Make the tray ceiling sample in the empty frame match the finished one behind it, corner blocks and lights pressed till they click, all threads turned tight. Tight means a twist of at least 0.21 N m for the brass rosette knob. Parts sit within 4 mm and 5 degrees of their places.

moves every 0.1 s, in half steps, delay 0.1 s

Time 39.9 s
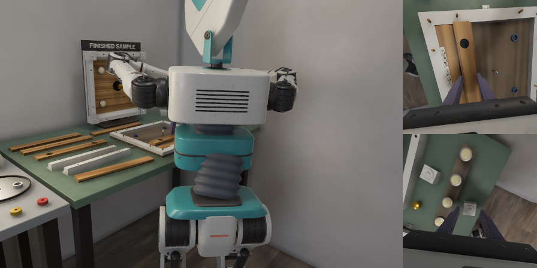C518 R553606640500600500592500461060e599536581 L475612583490599508423487562041e412529555

L498508502485500480500
L498504502490500486500
hold
hold
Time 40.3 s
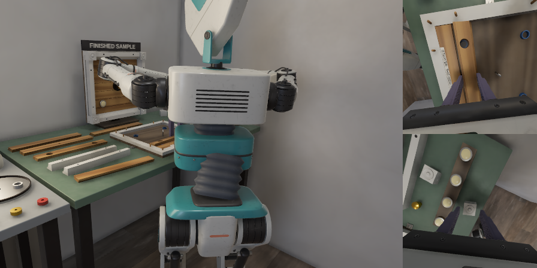C518 R553606640500600500592500461060e599536581 L475613584501600500422500562041e407532553

hold
hold
L500500500500500500510
L500500500500500500507
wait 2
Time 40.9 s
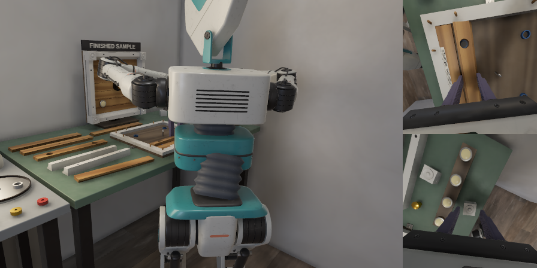C518 R553606640500600500592500461060e599536581 L475613583500600500422500562042e407532553

hold
hold
L500492500
L498480498
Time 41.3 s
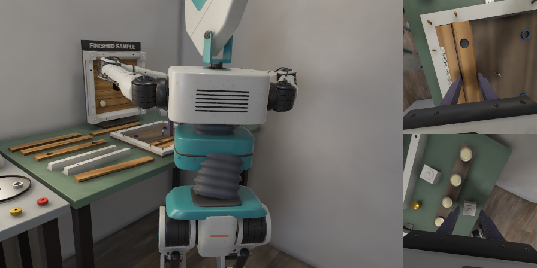C518 R553606640500600500592500461060e599536581 L475613583500600500422500562048e407532553

L484468496500500500508
L460458494
L433458490
L411470485
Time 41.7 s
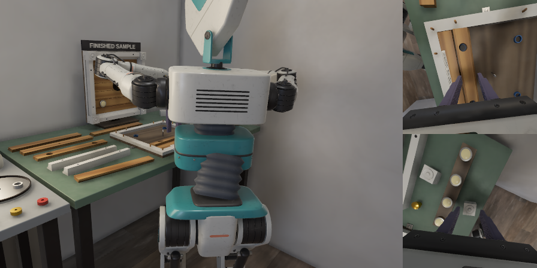C518 R553606640500600500592500461060e599536581 L469605583500600501422500562048e401529546

L397480483e438498424
L395488483
L395494483
L393498482
